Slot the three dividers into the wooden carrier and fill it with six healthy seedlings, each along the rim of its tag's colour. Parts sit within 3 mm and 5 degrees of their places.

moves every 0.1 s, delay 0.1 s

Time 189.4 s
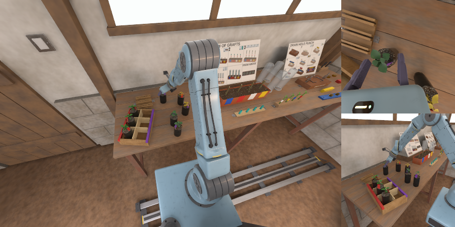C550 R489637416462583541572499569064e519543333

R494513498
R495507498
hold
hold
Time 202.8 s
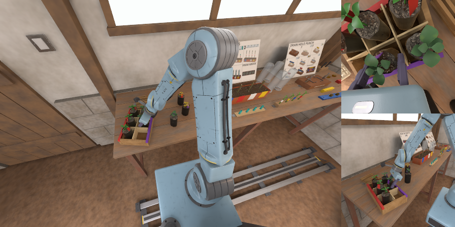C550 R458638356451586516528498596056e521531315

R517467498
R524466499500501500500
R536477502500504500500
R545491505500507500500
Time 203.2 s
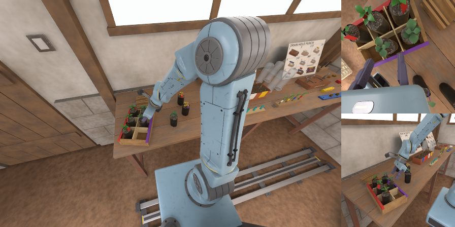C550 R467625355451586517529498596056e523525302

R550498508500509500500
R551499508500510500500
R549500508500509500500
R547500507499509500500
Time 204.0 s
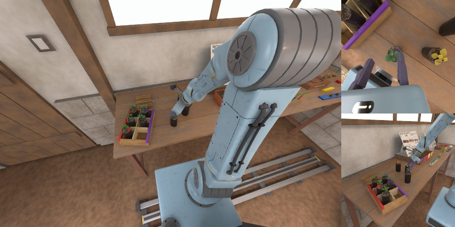C550 R508624361456586527551499586056e536521293

R511500502500501500500
hold
hold
hold
R497511501500500500508
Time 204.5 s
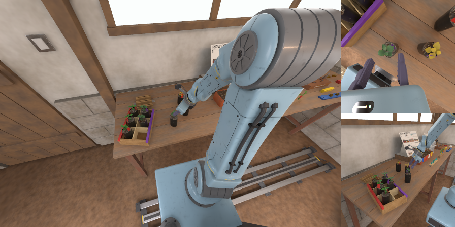C550 R511624362457586528552499585056e536521293

R495522503
R494529505
R493529504
R493527502
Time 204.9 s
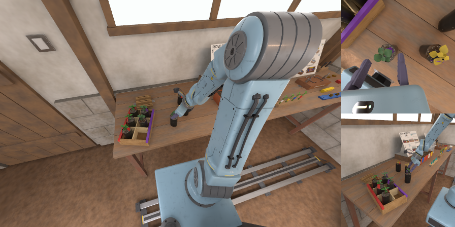C550 R508634363457586528552499585064e537525305

R494523500
R494517498
R495511498
R497506498
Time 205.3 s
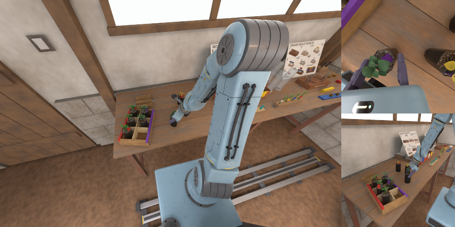C550 R506643364457586528552499585064e537528312

hold
hold
R500500500
R500500500500500500473
hold
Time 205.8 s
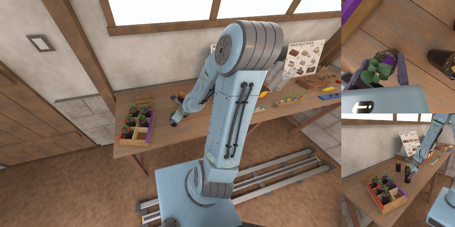C550 R505644363456586528552499586064e537528313

hold
hold
hold
hold
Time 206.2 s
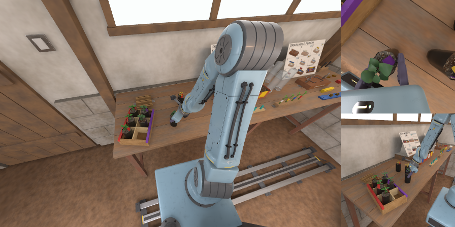C550 R505644363456586528552499586046e537528313

R500498500
R500489500
R498477500
R494466497500498500500
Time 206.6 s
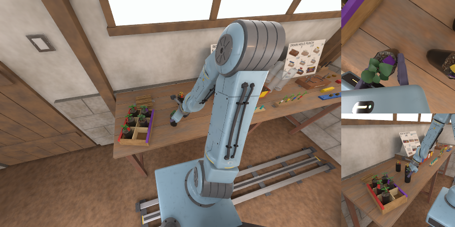C550 R505641363457586528552499586046e536526308

R488460494500496500500
R478461489500495500500
R469466485500494500500
R463475481500493500500
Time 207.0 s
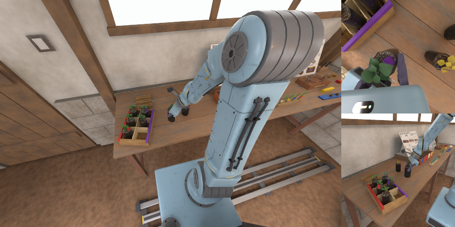C550 R498624359455586525546498589046e533521291

R459482478500493500500
R457489477500493500500
R456493477500493500500
R458496478500494501500
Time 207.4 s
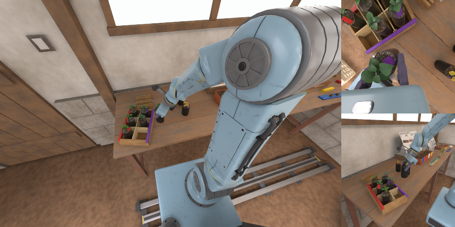C550 R479617350453586520537498593046e530520285

R459498478500494501500
R464499480500495500500
R469500484500496500500
R476500487
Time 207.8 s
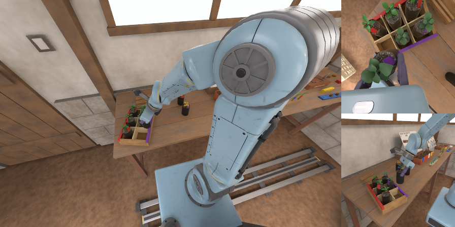C550 R462617340451586517529498596046e527520286

R483499491
R491499495
hold
hold
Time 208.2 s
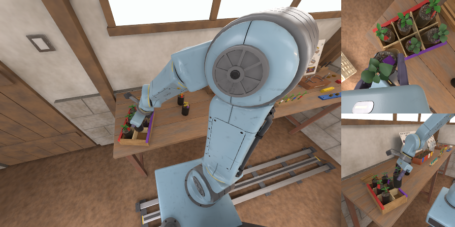C550 R456617337451586516528498596046e525520286

hold
R499512500
R498525500
R498533501
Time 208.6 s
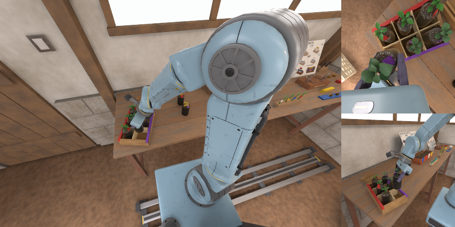C550 R455622337451585516528498596046e523522291

R500534500
R501530500499499500500
R501524500
R501520499
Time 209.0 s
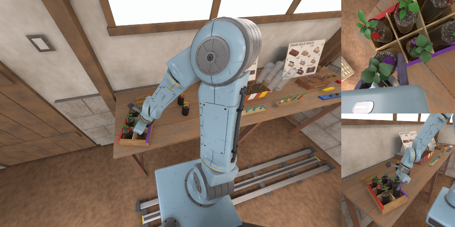C550 R455636338451586516528498596046e525527310

R501515500
R499511499
R499506499
hold
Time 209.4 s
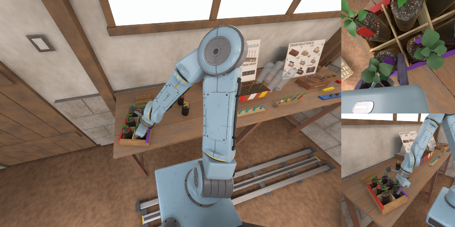C550 R455641337451586515528499596046e530534323

hold
R500499500
hold
R500500500500500500510
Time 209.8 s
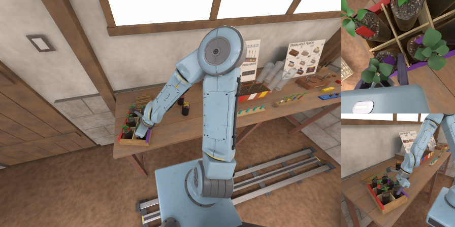C550 R455641338451586515528499596046e530534323

hold
hold
hold
hold
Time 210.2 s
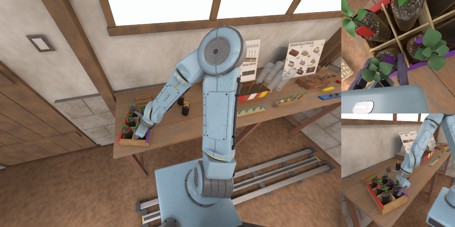C550 R455641338451586515528499596056e530534323

R500499501
R501496502
R505489501
R507483499
R507478498
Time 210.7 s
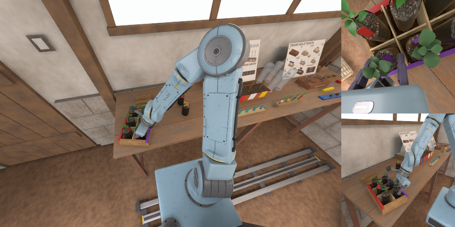C550 R457638338451586515528499596056e528528312

R506475499
R507474499
R507472499
R506468499
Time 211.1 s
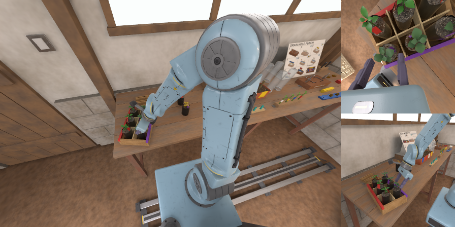C550 R460627337450586515527499596056e525522291

R506465498
R506469498
R504475498
R501480498
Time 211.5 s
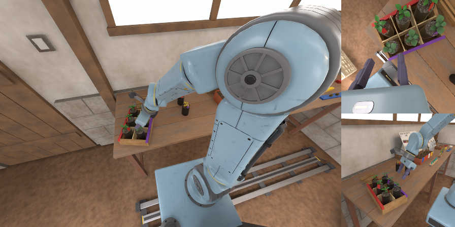C550 R462614336451586515527499596056e529519281

R499488498
R499494499
hold
hold
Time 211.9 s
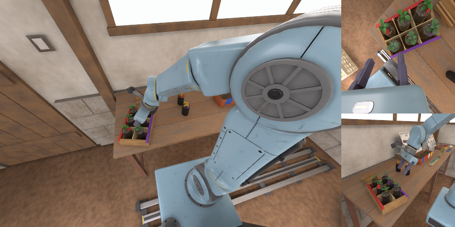C550 R463607335451586515527499596056e531519276

hold
hold
hold
hold
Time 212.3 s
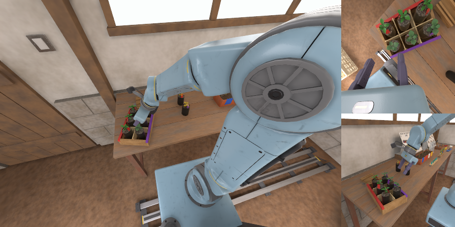C550 R463608335451586515527499596056e531519276

hold
hold
hold
hold
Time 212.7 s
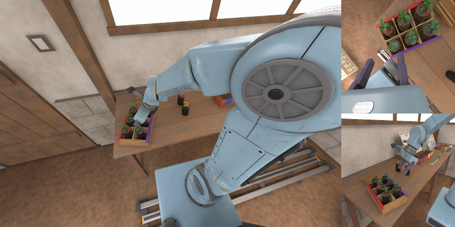C550 R463608335451586515527499596056e531519276

done
